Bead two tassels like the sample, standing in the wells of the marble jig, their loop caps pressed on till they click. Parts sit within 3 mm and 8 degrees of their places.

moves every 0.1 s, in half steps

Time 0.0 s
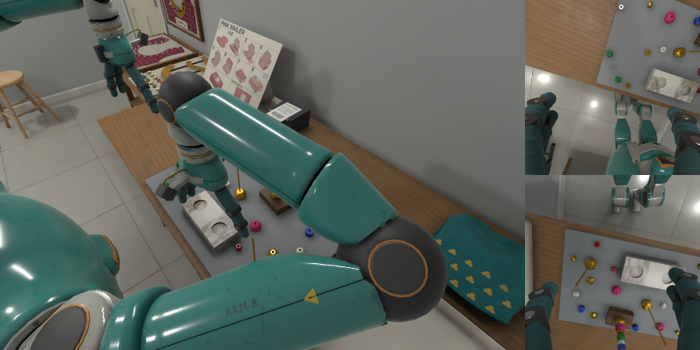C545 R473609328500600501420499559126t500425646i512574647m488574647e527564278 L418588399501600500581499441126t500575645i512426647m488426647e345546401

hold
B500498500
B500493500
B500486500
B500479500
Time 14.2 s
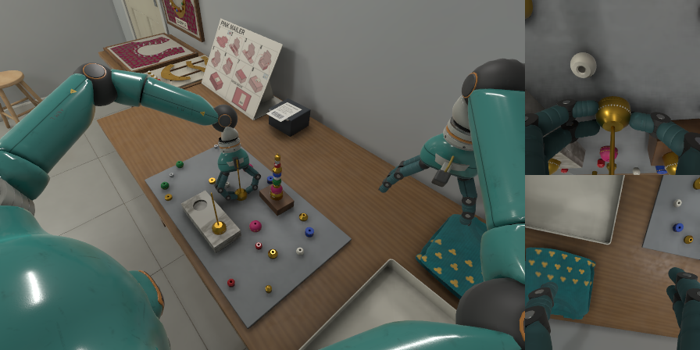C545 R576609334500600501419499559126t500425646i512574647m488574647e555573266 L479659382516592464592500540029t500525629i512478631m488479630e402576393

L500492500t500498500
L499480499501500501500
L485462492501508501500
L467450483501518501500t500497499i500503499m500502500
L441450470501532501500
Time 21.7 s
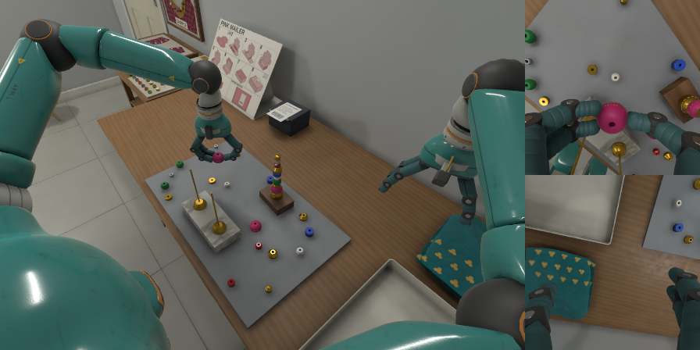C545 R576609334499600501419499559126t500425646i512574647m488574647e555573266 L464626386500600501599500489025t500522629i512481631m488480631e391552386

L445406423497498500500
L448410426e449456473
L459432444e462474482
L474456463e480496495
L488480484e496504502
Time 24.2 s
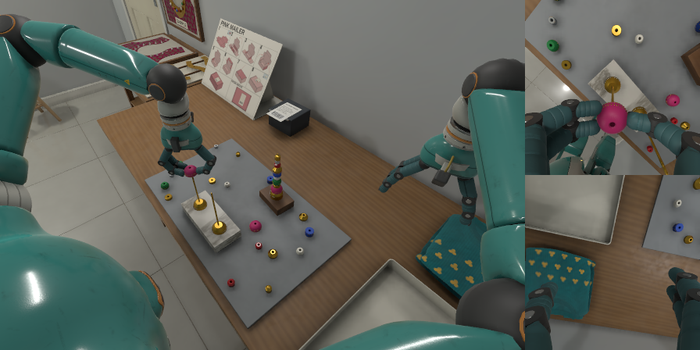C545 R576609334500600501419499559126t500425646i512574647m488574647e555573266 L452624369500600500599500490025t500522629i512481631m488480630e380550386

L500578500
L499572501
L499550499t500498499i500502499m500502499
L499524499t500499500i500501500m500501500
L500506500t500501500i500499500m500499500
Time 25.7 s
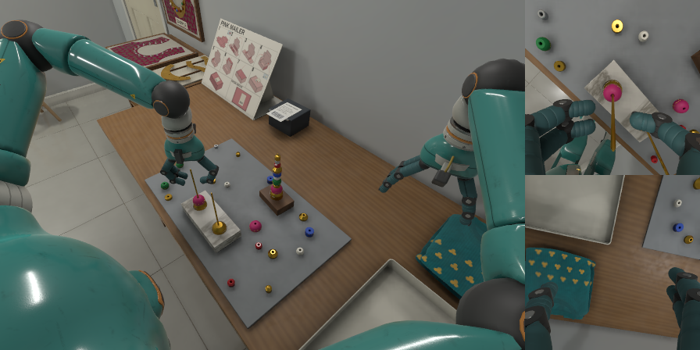C545 R576609334500600501419499559126t500425646i512574647m488574647e555573266 L452628369500600500599500490035t500527629i512474631m488475631e382553388

L506400500500504500500
L510416495499506501500e501468482
L533460487500520503500
L565510476501540501500
L592548467500556500500
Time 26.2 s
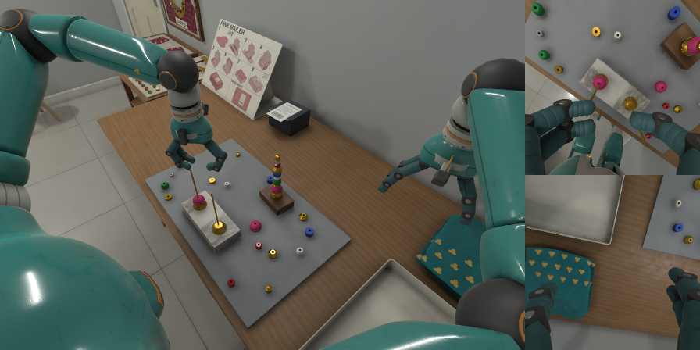C545 R576609334500600501419499559126t500425646i512574647m488574647e555573266 L461617365499600500595501469035t500527629i512474631m488475631e388548384

L602564463500562500500
L599572463500562500500e613538492
L595580464499560499500e608544485
L585588469499552499500
L568596476501542499500
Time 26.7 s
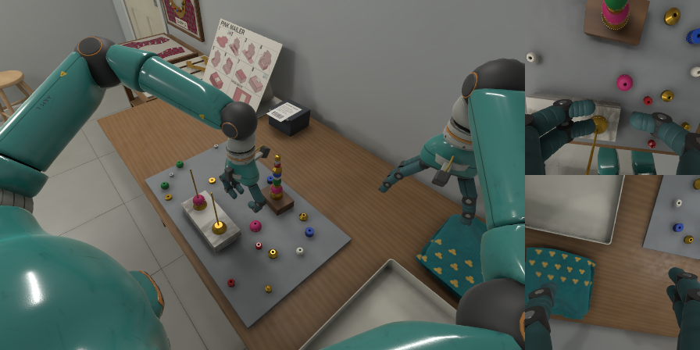C545 R576609334500600501419499559126t500425646i512574647m488574647e555573266 L486638356499600499566500425035t500527629i512474631m488475631e417559382

L545586484501528499500
L521562492500514497500
L507534498500506497500
L500514500
hold
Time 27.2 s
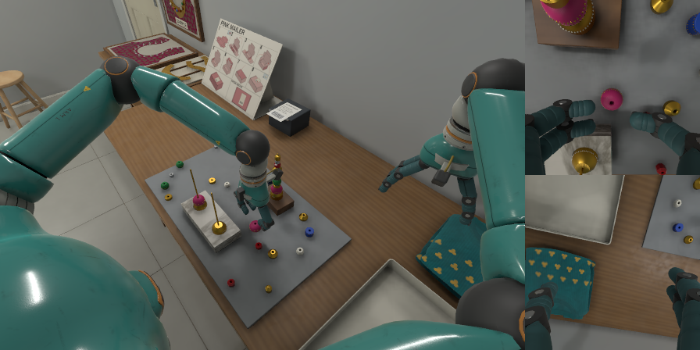C545 R576609334500600501419499559126t500425646i512574647m488574647e555573266 L491650354500600500558500419035t500527629i512474631m488475631e425568381

L500500500
hold
L500508500
L500522503
L500540503
L499554501t500498500i500501500m500501500
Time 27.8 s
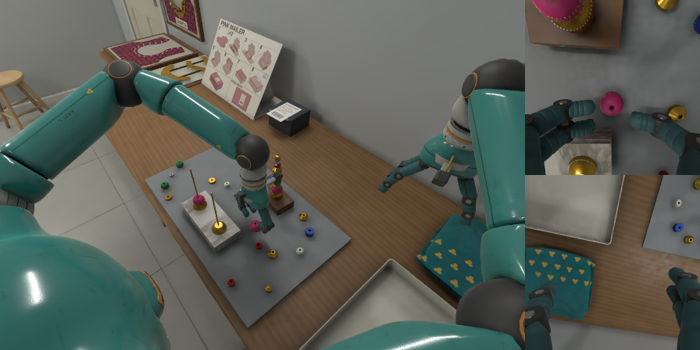C545 R576609334500600501419499559126t500425646i512574647m488574647e555573266 L491654355500600500558500419035t500527629i512474631m488475631e426571382

L499550499t500494500i500505500m500505500
L500534500
L500516500i500505500m500505500
L500508500t500501500i500505500m500505500
Lt500502500i500501500m500501500
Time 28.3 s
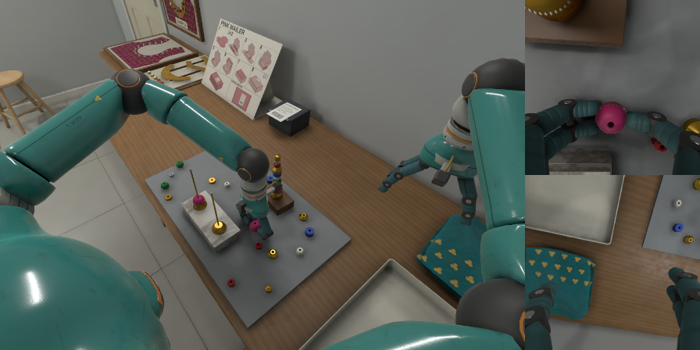C545 R576609334500600501419499559126t500425646i512574647m488574647e555573266 L491661355500600500558500419026t500522629i512479631m488479631e427575382

Lt500500499i500501499m500501499
hold
Lt500497500i500502500m500502500
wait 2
L499502499
L499492499e499490499
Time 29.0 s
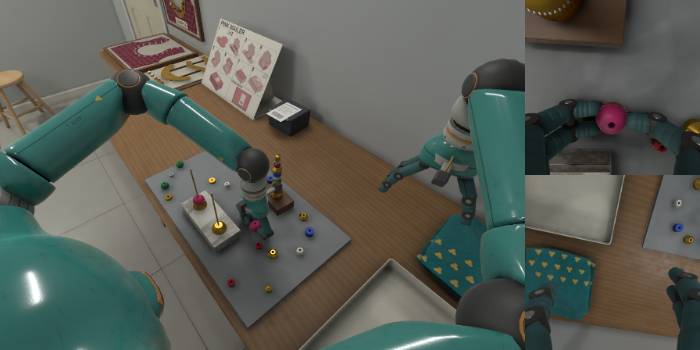C545 R576609334500600501419499559126t500425646i512574647m488574647e555573266 L491661355500600500558500419025t500522629i512480630m488480630e427575382

L500476500e498478496
L499446501500498500500
L496418499500494500500
L491396498500488500500
L484384496500482500500
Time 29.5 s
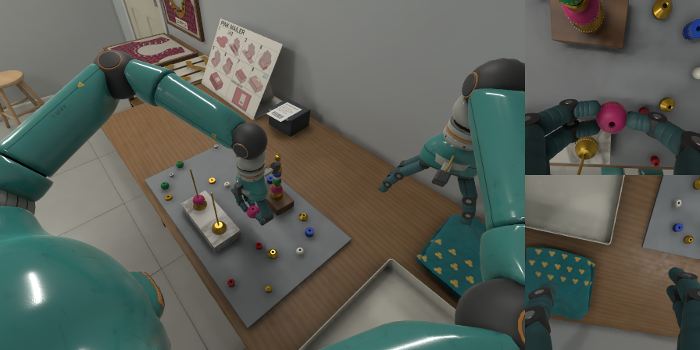C545 R576609334500600501419499559126t500425646i512574647m488574647e555573266 L490645354500600500562500421025t500522629i512480631m488480631e423565381

L471380493500470500500
L457384491499456501500e451428491
L446400488499444501500e444430490
L440416486500436500500e439436490
L437432486500434500500e439448490
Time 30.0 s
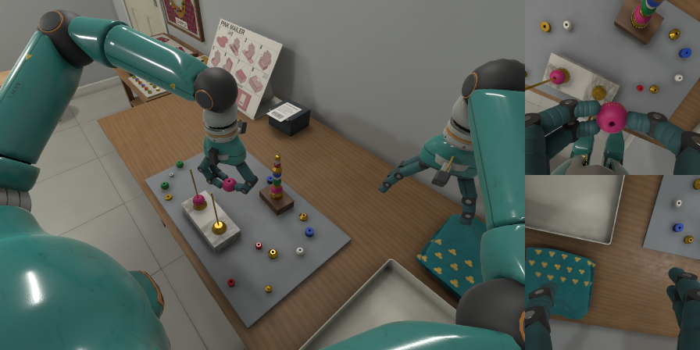C545 R576609334500600501419499559126t500425646i512574647m488574647e555573266 L476615351501600500592499460025t500522629i512480631m488480631e409547379

L443440488500438500500e443456488
L457458491499454501500e460470491
L473472494499470501500
L487488496500486503500
hold
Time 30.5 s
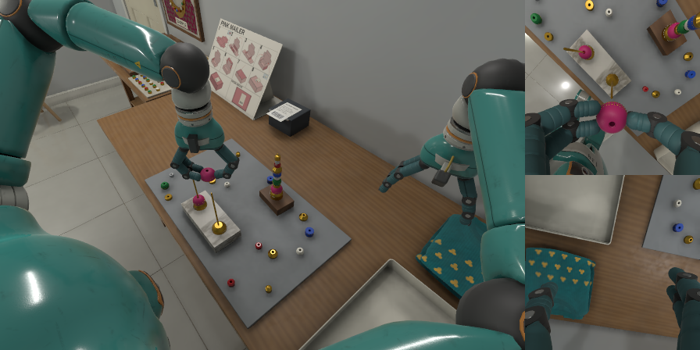C545 R576609334500600501419499559126t500425646i512574647m488574647e555573266 L468607349500600500599500490025t500522629i512480631m488480631e399540377

hold
hold
L500492500
L500484500
L500480500
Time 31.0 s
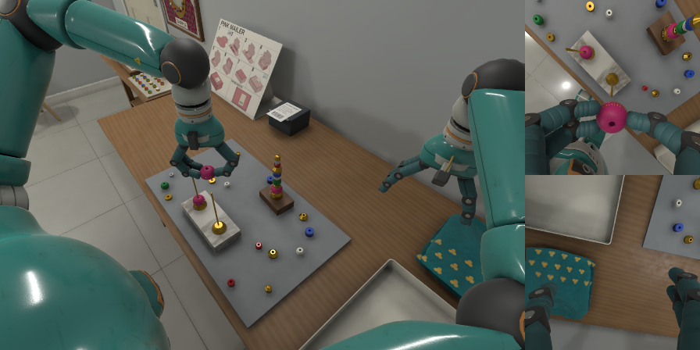C545 R576609334500600501419499559126t500425646i512574647m488574647e555573266 L468604349499600500599501489025t500522629i512480631m488480631e399539377

L499482499
L500488500
L500496500
hold
hold
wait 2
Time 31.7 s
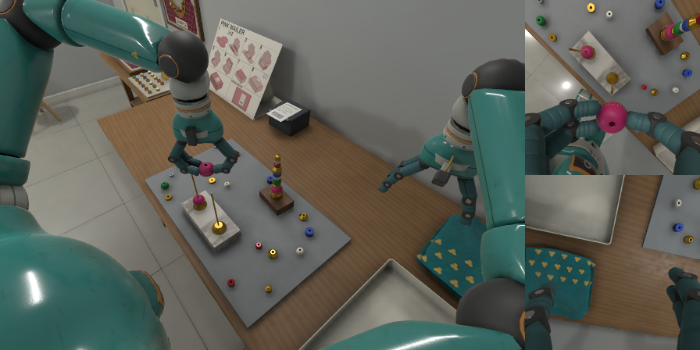C545 R576609334500600501419499559126t500425646i512574647m488574647e555573266 L468602349499600500599501489025t500522629i512480631m488480631e399539376

L500518500
L500540500
L500562500
L497572500e510520512
L499558499
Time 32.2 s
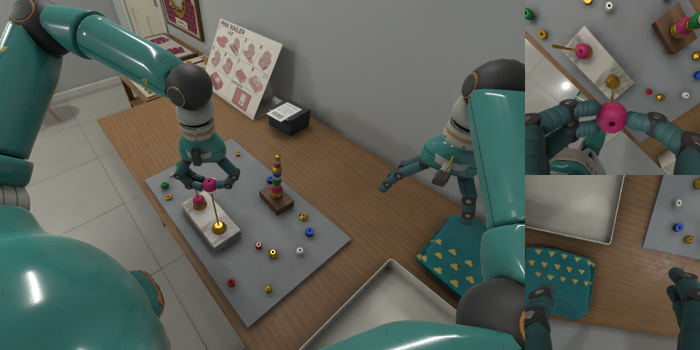C545 R576609334500600501419499559126t500425646i512574647m488574647e555573266 L467616349499600500599501489025t500522629i512480631m488480631e401542379

L500538500
L500532500
L500538500
L500558500
L500578500
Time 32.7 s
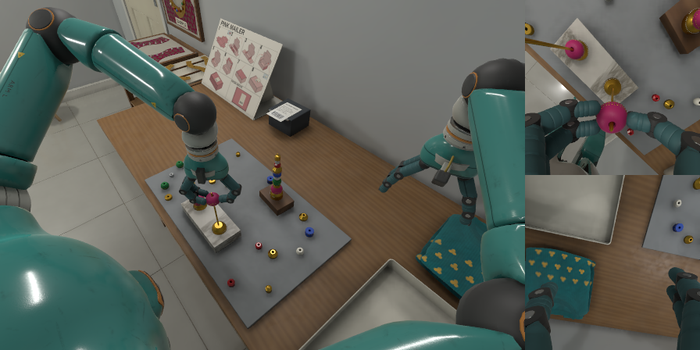C545 R576609334500600501419499559126t500425646i512574647m488574647e555573266 L467628349499600500599501489025t500522629i512480631m488480631e404547381

L500572500e519524509
L499552499t500498499
L500524500t500499500i500501500m500501500
L500506500t500501500i500499500m500499500
L500498500t500502500i500498500m500498500
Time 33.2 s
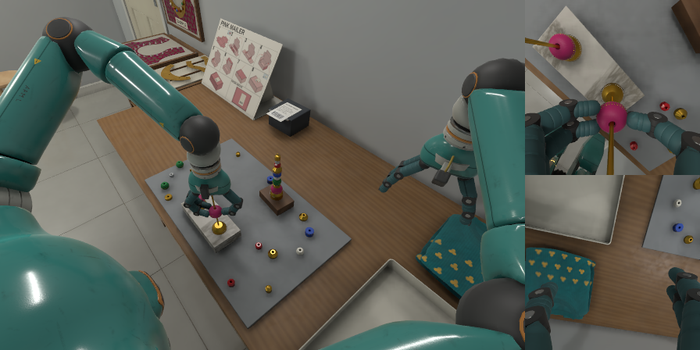C545 R576609334500600501419499559126t500425646i512574647m488574647e555573266 L467638349499600500599501489026t500523630i512479631m488480631e407551382

Lt500504500i500496500m500496500
Lt500504500i500496500m500496500
Lm500496500
Lt500501500
hold
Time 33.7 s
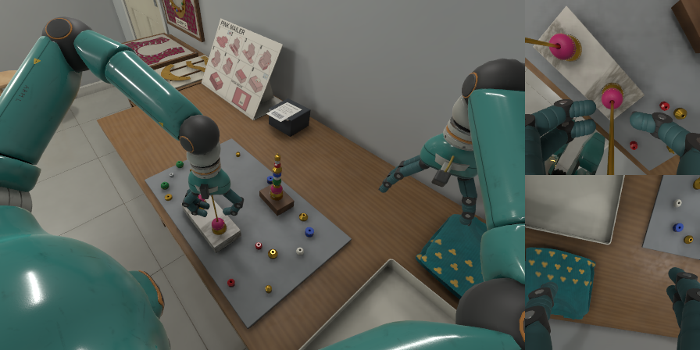C545 R576609334500600501419499559126t500425646i512574647m488574647e555573266 L467637349499600500599501489035t500527630i512475631m488475631e407551382

hold
L500482500
L500460500
L501426501
L500404503t500495500i500505500m500505500
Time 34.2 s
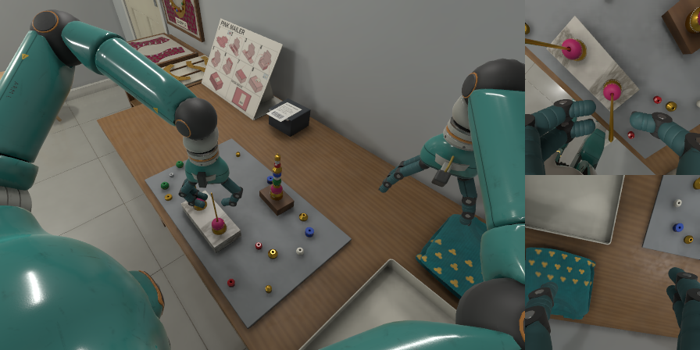C545 R576609334500600501419499559126t500425646i512574647m488574647e555573266 L468626349500600500599500489035t500527630i512475631m488474631e404548381

L499408507500498500500t500497499i500502499m500502499e470464486
L495432520500494500500t500496499i500502499m500502499e471474490
L487466553500486500500t500501500e462496506
L477494590500478500500t500499500i500502500m500502500e449516521
L471512615500472500500e445524525
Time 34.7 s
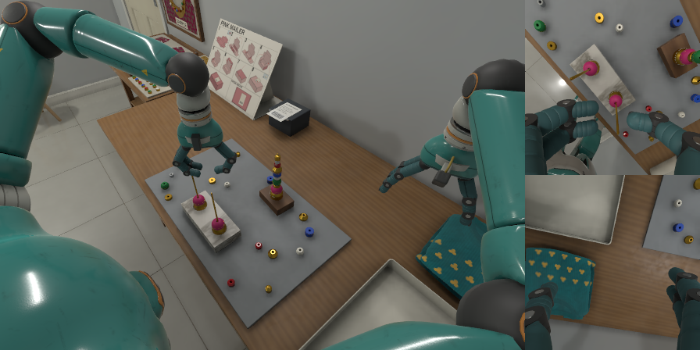C545 R576609334500600501419499559126t500425646i512574647m488574647e555573266 L464615363500600500600500502028t500523629i512478630m488478630e394544381

L470518622500470500500t500498501m500502501e449526524
L470530619500472500500t500499500m500501500e459530522
L471548612500474500500t500499500m500501500
L476574595501476501500t500499499i500501500m500501499
L481594575503480500500t500501500i500500501m500500501
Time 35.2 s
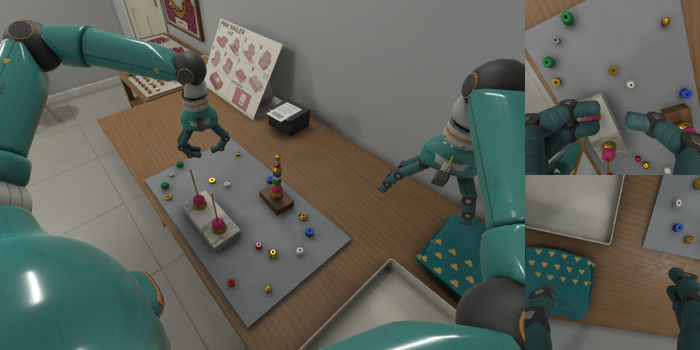C545 R576609334500600501419499559126t500425646i512574647m488574647e555573266 L457628392500600499597500526025t500521629i512480630m488480630e384553388

L488608549503488500500t500500501m500500501
L493606529500494500500e512540516
L496584513500496500500t500499500m500501500
L499554504
L500526500
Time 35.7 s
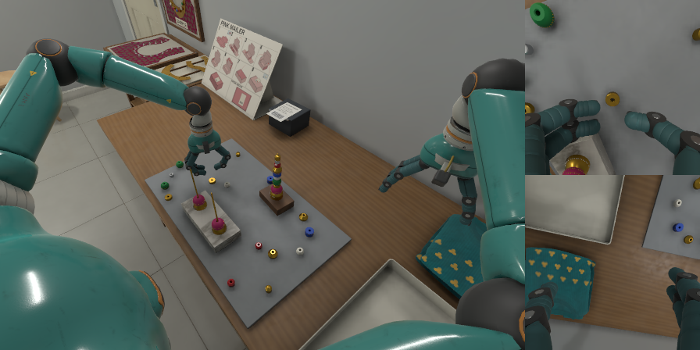C545 R576609334500600501419499559126t500425646i512574647m488574647e555573266 L456649398500600499595500531025t500521630i512479631m488480631e386563392

hold
hold
hold
L499514499
L500530497
L501546499
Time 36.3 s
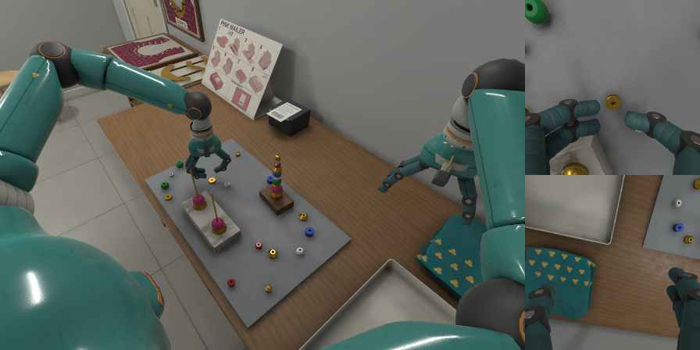C545 R576609334500600501419499559126t500425646i512574647m488574647e555573266 L455653398500600500595500531025t500521629i512479631m488480631e387565392

L503552500t500496500i500505500m500505500
L500544500
L500526500t500496500i500506500m500506500
L500512500t500497500i500506499m500506499
Lt500497500i500505500m500505500
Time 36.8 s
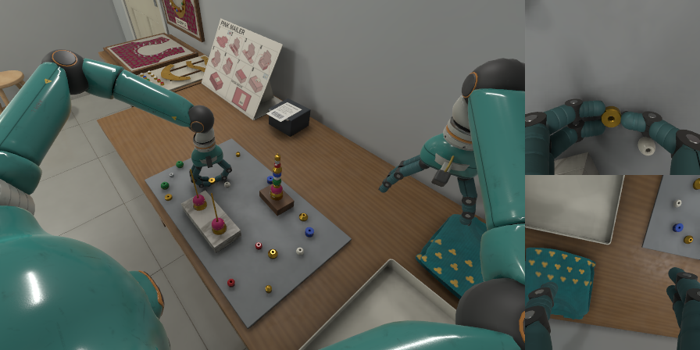C545 R576609334500600501419499559126t500425646i512574647m488574647e555573266 L456661398500600500595500531016t500517629i512484631m488485631e389569394

Lt500501500i500501500m500501500
Lt500500499i500500499m500501499
Lt500499499
Lt500497499i500502499m500502499
Li500502500
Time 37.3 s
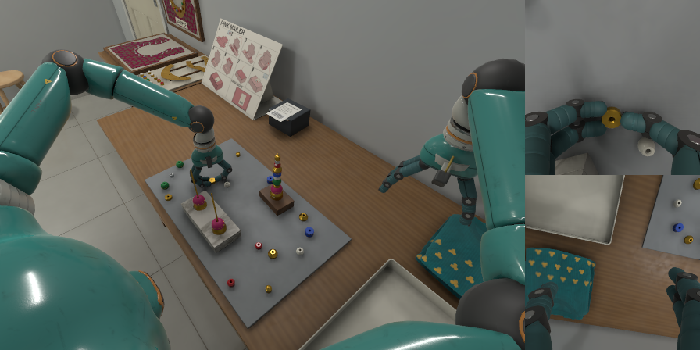C545 R576609334500600501419499559126t500425646i512574647m488574647e555573266 L456662398500600500595500531014t500517628i512486630m488487630e389570394

hold
L500502500
L500490500
L499472499500502500500
L500438492500504500500e485462489
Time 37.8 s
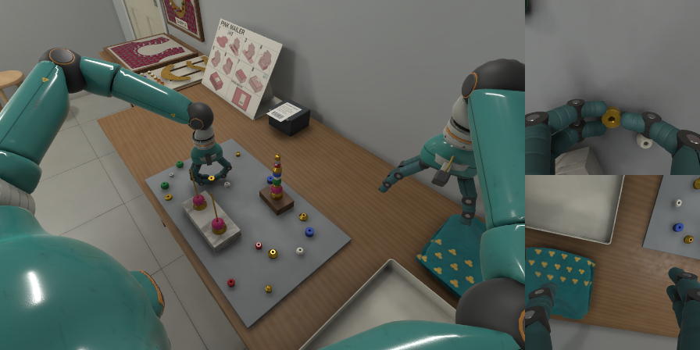C545 R576609334500600501419499559126t500425646i512574647m488574647e555573266 L456658397500600500595500530013t500517629i512486630m488487630e388568393

L499410483500506500500
L497390468500514500500
L492384449500522500500
L491386432500528500500
L491394421499532501500e479450475
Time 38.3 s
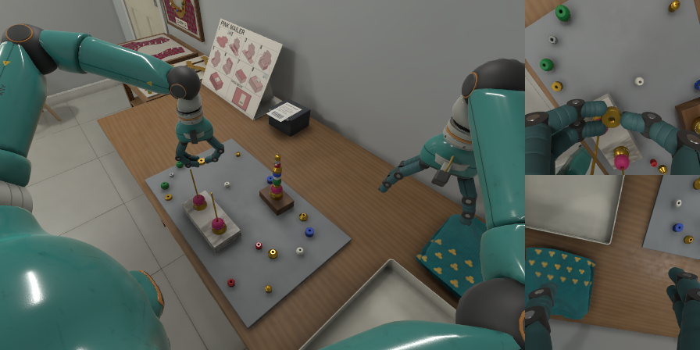C545 R576609334500600501419499559126t500425646i512574647m488574647e555573266 L454628385501600500599499512013t500517629i512486630m488487630e381555388

L489402417499534501500e486452474
L491410421499532501500e489458476
L492432441499524501500
L494456462499516501500
L498480482
